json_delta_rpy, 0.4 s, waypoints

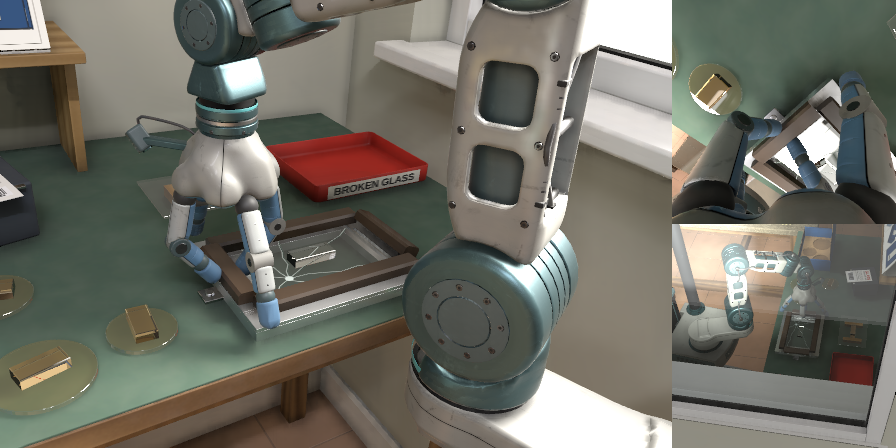R 460 212 836, 0 0 -100, 11 -99 0, 17, tips 0 -17 155, 100 0 155, 0 18 156, -100 0 155. Camera -89 386 1203, 77 -43 -47, -45 -89 8

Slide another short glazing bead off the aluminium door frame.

{"arm": {"position": {"x": 0.1, "y": -0.3, "z": -0.7}, "rotation": {"roll": 0.1, "pitch": 0.0, "yaw": 0.0}, "grip": 0.17, "thumb": {"thumb_x": 0.0, "thumb_y": -6.3, "thumb_z": 0.5}, "index": {"index_x": -0.1, "index_y": 0.0, "index_z": 0.1}, "middle": {"middle_x": 0.0, "middle_y": 6.2, "middle_z": 0.3}, "ring": {"ring_x": 0.1, "ring_y": 0.0, "ring_z": 0.1}}}
